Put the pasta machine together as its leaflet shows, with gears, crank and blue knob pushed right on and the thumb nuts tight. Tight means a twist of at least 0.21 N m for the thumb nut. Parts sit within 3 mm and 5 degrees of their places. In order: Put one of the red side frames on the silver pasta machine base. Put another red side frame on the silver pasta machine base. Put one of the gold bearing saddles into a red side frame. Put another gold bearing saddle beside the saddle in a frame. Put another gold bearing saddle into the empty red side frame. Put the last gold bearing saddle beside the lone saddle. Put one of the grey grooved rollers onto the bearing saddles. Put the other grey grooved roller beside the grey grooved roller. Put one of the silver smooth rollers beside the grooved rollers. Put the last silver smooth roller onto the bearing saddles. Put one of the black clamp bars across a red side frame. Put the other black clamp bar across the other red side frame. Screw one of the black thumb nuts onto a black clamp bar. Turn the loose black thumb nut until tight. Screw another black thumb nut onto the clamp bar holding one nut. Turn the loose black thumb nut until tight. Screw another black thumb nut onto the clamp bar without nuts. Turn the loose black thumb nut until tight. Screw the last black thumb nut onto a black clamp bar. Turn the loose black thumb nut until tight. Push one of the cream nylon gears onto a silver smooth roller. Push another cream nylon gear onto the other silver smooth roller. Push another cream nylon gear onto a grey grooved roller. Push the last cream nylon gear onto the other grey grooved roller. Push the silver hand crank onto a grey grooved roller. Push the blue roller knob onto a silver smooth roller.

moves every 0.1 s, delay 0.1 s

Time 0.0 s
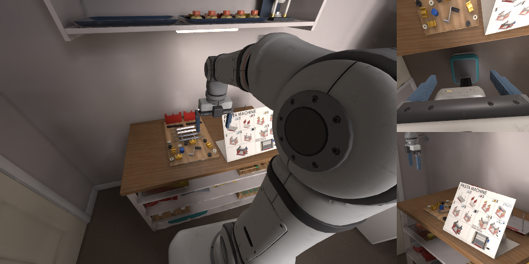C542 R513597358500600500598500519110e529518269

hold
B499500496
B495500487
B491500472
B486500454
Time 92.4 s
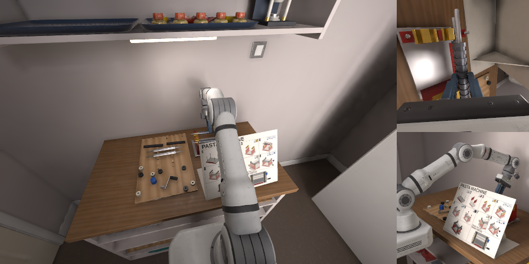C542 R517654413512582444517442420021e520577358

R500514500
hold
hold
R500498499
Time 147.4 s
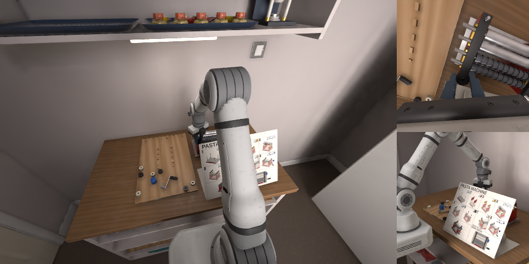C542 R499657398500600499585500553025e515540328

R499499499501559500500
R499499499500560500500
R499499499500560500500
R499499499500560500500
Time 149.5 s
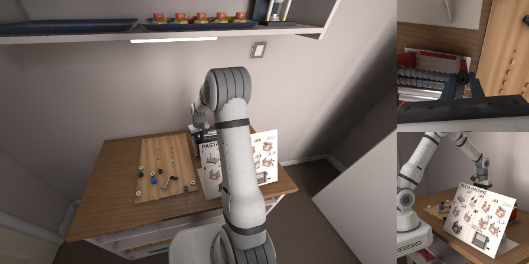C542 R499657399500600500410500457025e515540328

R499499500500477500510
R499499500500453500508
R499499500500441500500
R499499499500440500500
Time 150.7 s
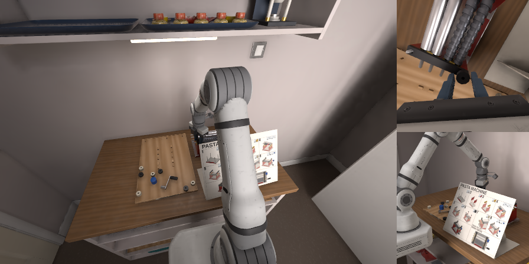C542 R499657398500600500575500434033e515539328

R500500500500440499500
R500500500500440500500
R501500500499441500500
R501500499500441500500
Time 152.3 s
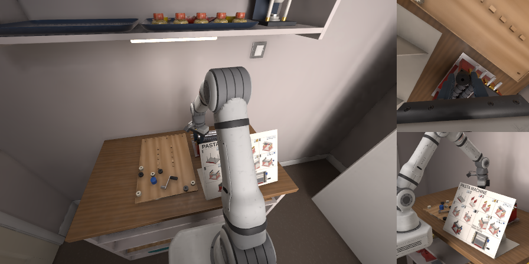C542 R499657398500600500414500550033e515540328

R500500499500487500500
R500500499500529500500
R500500500500554500500
R499500500500559500500
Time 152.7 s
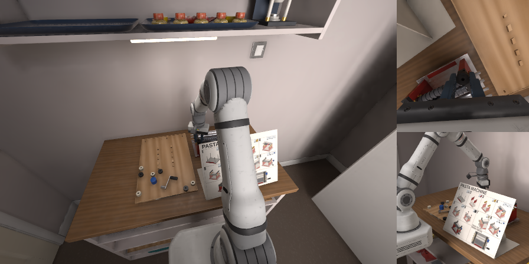C542 R499657398500600500408500538025e515540328

R499499500500560500500
R499499500501560500500
R499499499501560500500
R499499499500560500500
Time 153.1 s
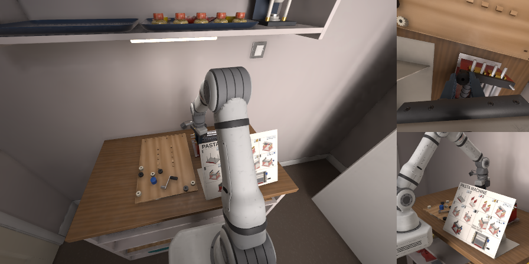C542 R499657398500600500457500590025e515540328

R499499499500560500500
R499499499500559500500
R499499499500559500500
R499499499500559500500
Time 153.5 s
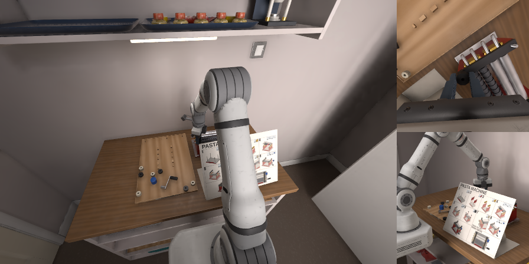C542 R499657398500600500538500592025e515540328

R499499499501560500500
R499499499501560500500
R499499499500559500500
R499499498500559500500
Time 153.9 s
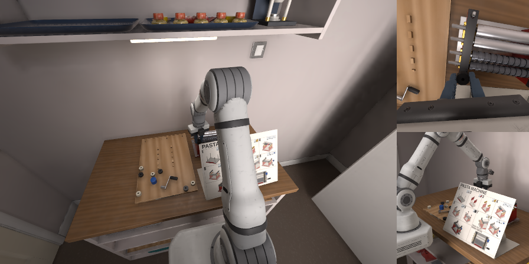C542 R499657399500600500594500534025e515540328

R499499498500560500500
R499499498500560500500
R499499498500559500500
R499499499500559500500
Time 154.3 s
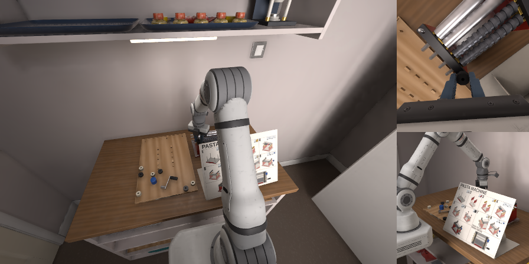C542 R499657398500600500588500453025e515540328

R498499499500560500500
R498499499500560500500
R498499499500559500500
R498499499500559500500
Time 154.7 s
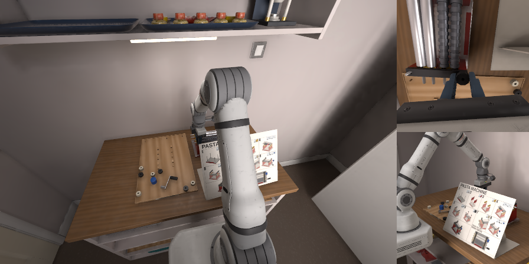C542 R499657399500600500525500403025e515540328

R498499499500559500500
R498499499500560500500
R498499499500560500500
R498499499500556500500
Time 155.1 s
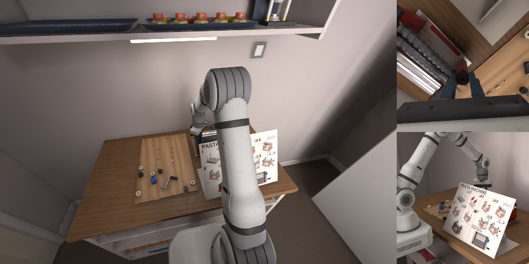C542 R499657398500600500437500423025e515540328

R498499500500536500500
R498499500500515500500
hold
hold
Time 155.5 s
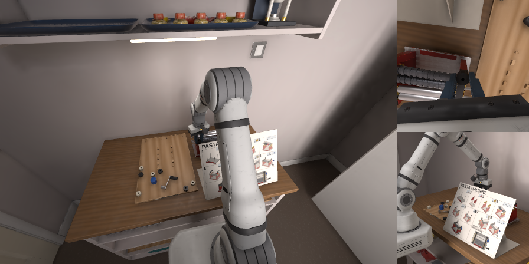C542 R499657398500600500410500456025e515540328

R500500500500500500500
hold
hold
hold
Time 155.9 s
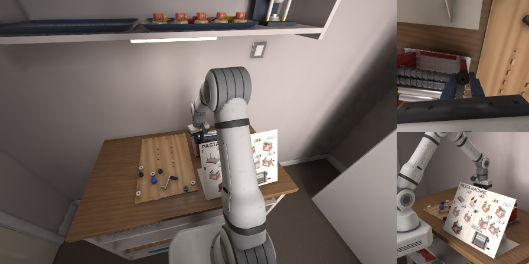C542 R499657398500600500410500457025e515540328

R499499500500476500510
R499499500500453500508
R499499500500441500500
R500499499500440500500
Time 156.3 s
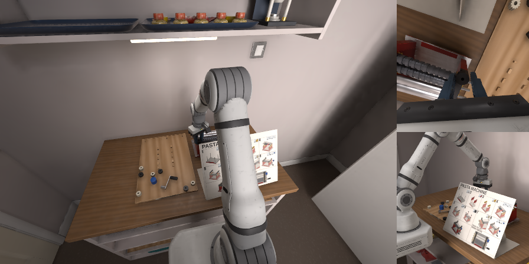C542 R499657398500600500427500431035e515540328

R500499500500440500500
R500500500500441500500
R500500500500441500500
R500500500500440500500
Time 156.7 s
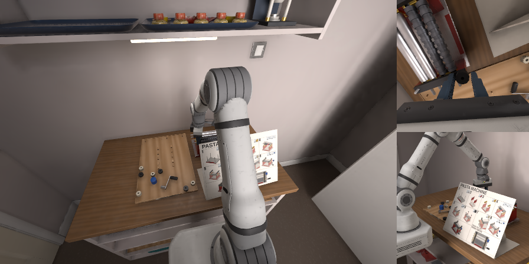C542 R499657399500600500502500400033e515539328

R500499500500440500500
R500500500500441500500
R500500499500441500500
R500500499500441499500
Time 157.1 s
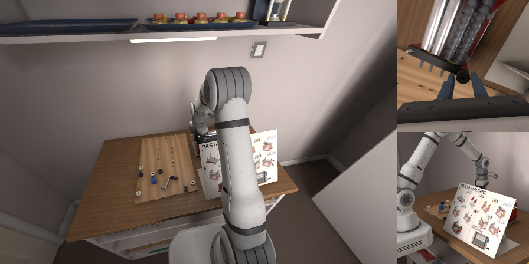C542 R499657398500600500582500443033e515539328

R500499500500440499500
R500499500500440500500
R500500500499441500500
R500500500500441500500
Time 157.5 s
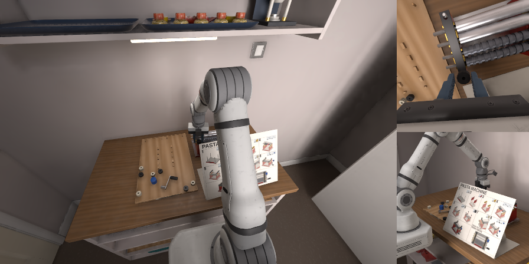C542 R499657398500600500599500512033e515539328

R500500500500440500500
R500500500500440500500
R501500500500441500500
R500500500500441500500
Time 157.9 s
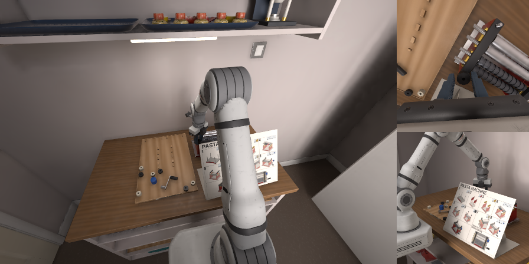C542 R499657398500600500558500582033e515540328

R500500499500441499500
R500499500500440499500
R500499500500440500500
R500500500500441500500
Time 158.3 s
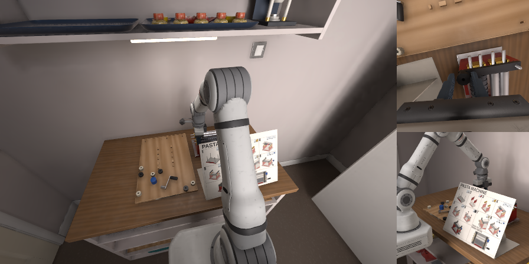C542 R499657398501600500468500595033e515540328

R500500500500441500500
R500500500500441500500
R500500500500440500500
R500500499500448500467
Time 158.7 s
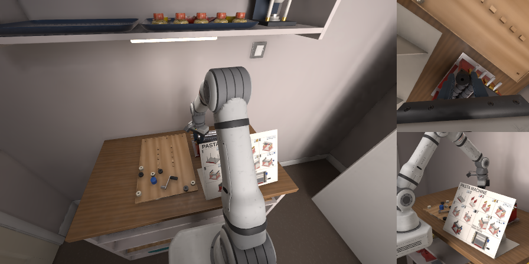C542 R499657398500600500409500541033e515540328

R500499499500487500500
R500499500500530500500
R500500500500554500500
R499500500500559500500
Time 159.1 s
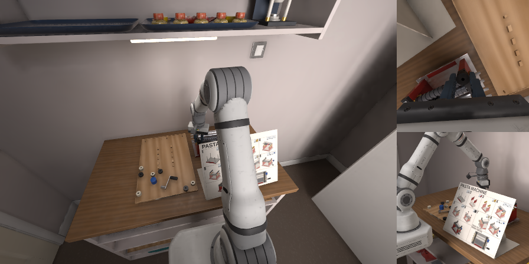C542 R499657398500600500404500529026e515539328

R499500500500560500500
R499500500500560500500
R499499500500560500500
R499499499500560500500
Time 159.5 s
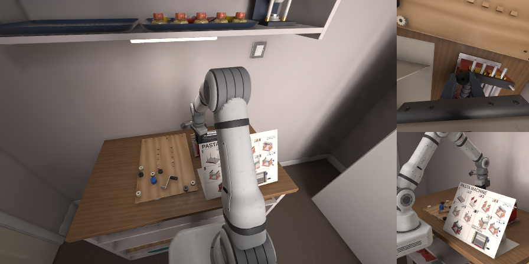C542 R499657398500600500456501590025e515540328

R500499499500559500500
R500499499500559500500
R500499499500560500500
R500499499500560500500
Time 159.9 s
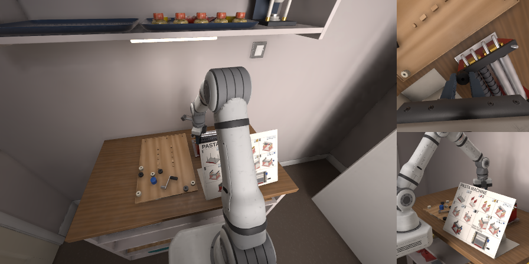C542 R499657398500600500537500593025e515540328

R499499499501559500500
R499499499501559500500
R499499498500560500500
R499499498500560500500
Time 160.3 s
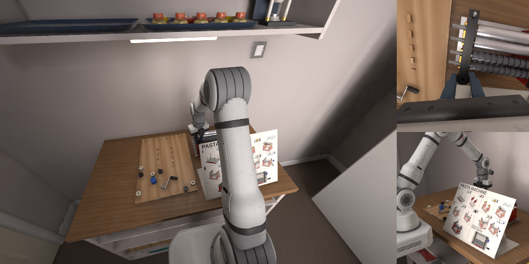C542 R499657399500600500594500535025e515540328

R499499498500559500500
R499499498500559500500
R499499498500560500500
R498499498500560500500
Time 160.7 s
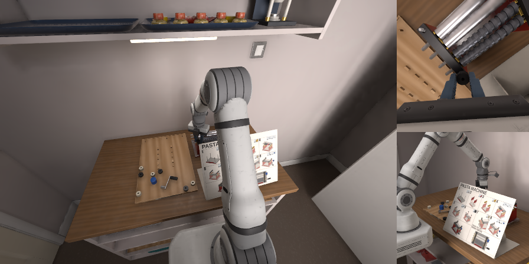C542 R499657399500600500589500454025e515540328

R498499498500559500500
R498499499500559500500
R498499499500560500500
R498499499500560500500
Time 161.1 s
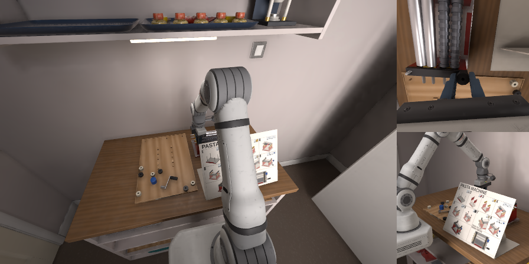C542 R499657398500600500526500403025e515540328

R498499499500559500500
R498499499500559500500
R498499499500559500500
R498499499500556500500
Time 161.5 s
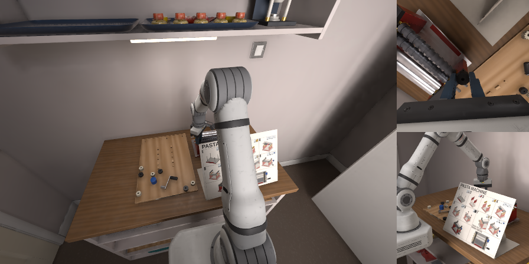C542 R499657398500600500446500416025e515540328

R498499500500537500500
hold
hold
hold
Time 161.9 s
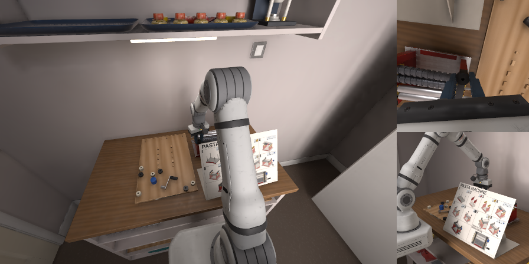C542 R499657398501600500411500455025e515540328

R500500500500500500500
hold
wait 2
R499499500500476500510
R499499500500453500508
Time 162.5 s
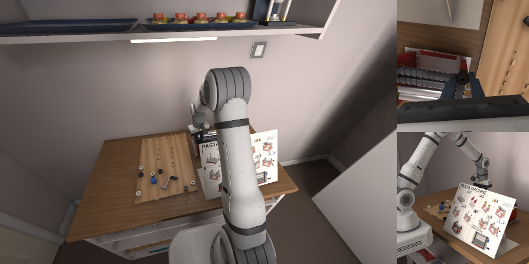C542 R499657398501600500410501455025e515540328

R499499500500441500500
R500499499499441500500
R500499500499441500500
R500500500500441500500
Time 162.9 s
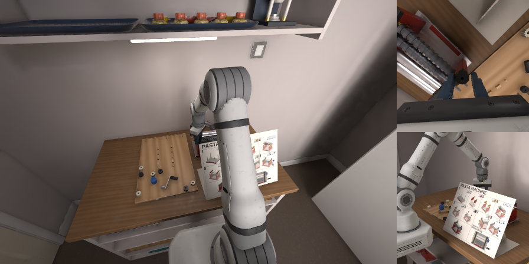C542 R499657398501600500462500407033e515539328

R500500500500441500500
R500500499500441500500
R500499500499440500500
R500500500499440500500
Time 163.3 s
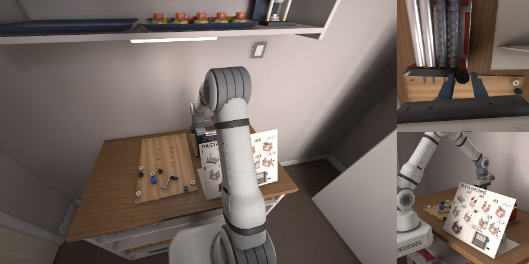C542 R499657398501600500543500410033e515539328

R500500500500441500500
R500500500500441500500
R500499500500441500500
R500500500500441500500
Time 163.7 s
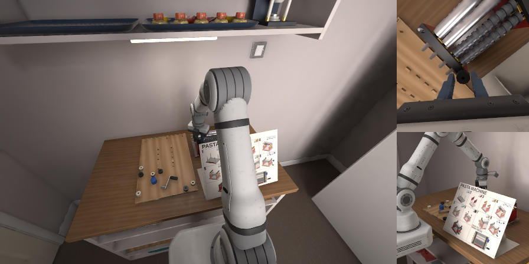C542 R499657398500600500596500471033e515539328

R500500500500441500500
R500500500500440500500
R500499500500440500500
R500500500500441500500
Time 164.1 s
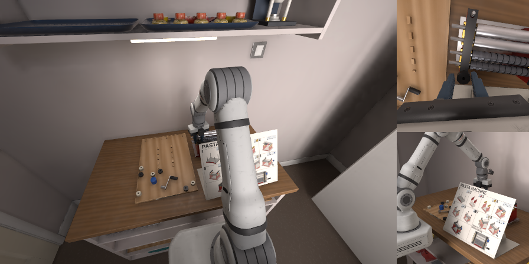C542 R499657398500600500586500551033e515539328

R500500499500441499500
R500500499500441499500
R500499500500440500500
R500499500500441500500
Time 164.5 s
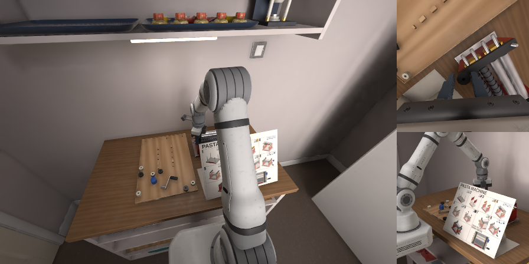C542 R499657398500600500510500600033e515539328

R500500500500441500500
R500500500500441500500
R500500500500440500500
R501500500500440500500
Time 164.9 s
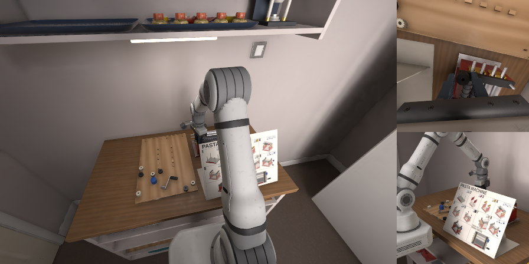C542 R499657398500600500441500581033e515539328

R500500500500441500500
R500500500500449500467
R500500500500487500500
R500499499500529500500
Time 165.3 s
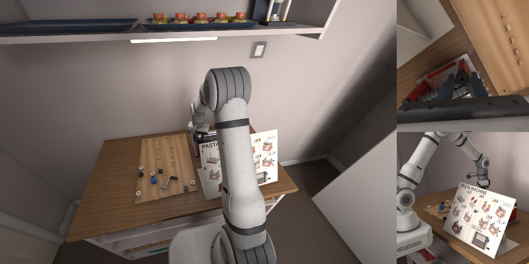C542 R499657398500600500401500514032e515540328

R499499499500554500500
R499499499500560500500
R499499499500560500500
R499499499500560500500
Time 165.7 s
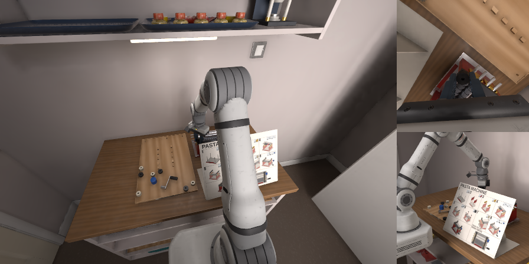C542 R499657398500600500424500564026e515539328

R499499499500560500500
R499499499500561500500
R499499499500560500500
R499499499500560500500
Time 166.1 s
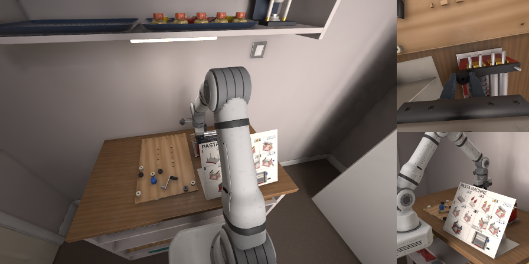C542 R499657398501600500496500600026e515540328

R499499499500560500500
R499499499500561500500
R499499499501560500500
R499499499501560500500
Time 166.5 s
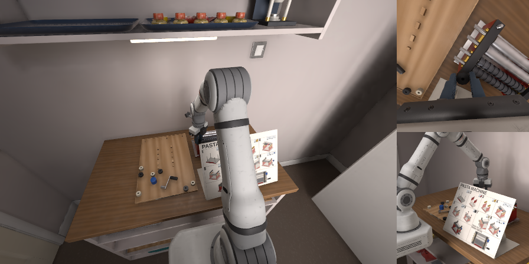C542 R499657398501600499571500570026e515540328

R499499499501560500500
R499499499500561501500
R499499499500560501500
R499499499500560500500
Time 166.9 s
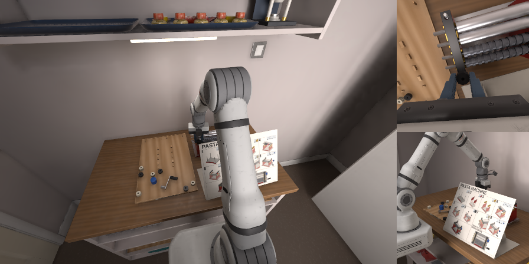C542 R499657399501600500600499494026e515540328

R499499499500560500500
R499499499500561500500
R499499499501561501500
R499499499501560500500
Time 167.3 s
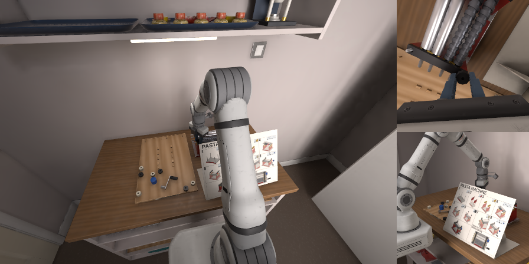C542 R499657398501600499563499422025e515540328

R499499499501560500500
R499499499500558501500
R499499499500545501500
R500500499500483500500
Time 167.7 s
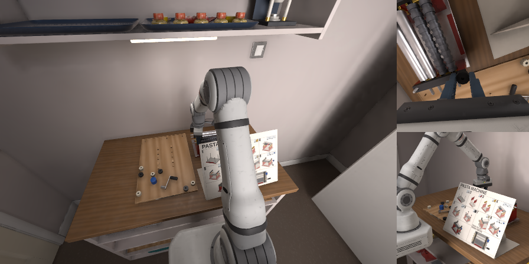C542 R499657398501600500487500401025e515540328

R500500499500467499500
hold
hold
hold
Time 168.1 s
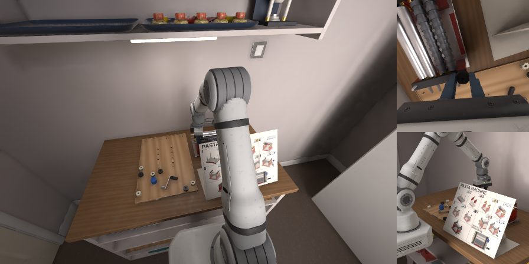C542 R499657399501600500502500400025e515540328

R500500499500522500500
R500500499500545500500
R500500499500559500500
R500500499500557500500
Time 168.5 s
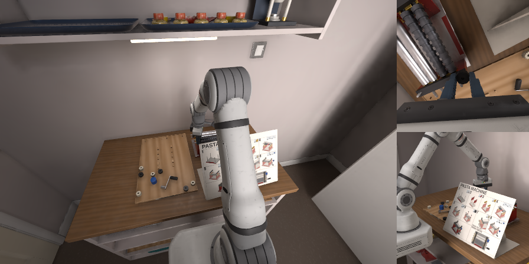C542 R499657398501600500475500403025e515540328

R501500499500539500500
hold
R500500499500505500500
hold
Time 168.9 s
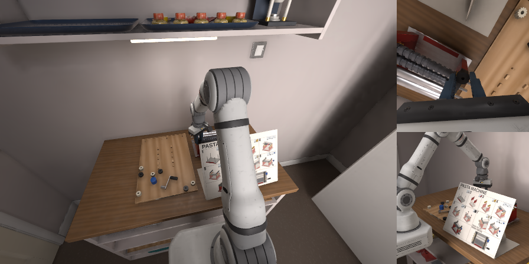C542 R499657399501600500430501429027e515540328

R500500499500502500510
R500500499500502500509
hold
R500499500
